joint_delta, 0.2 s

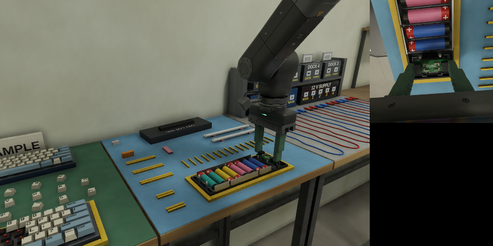R joints 0 28 109 0 42 -90, 426 -66 40, 0 0 -100, 100 0 0, 53. Torso joints 429. Base. Camera 17 410 337, 82 -46 -34, -50 -87 -2

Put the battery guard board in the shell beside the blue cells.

R500511504500485500494 B500500500
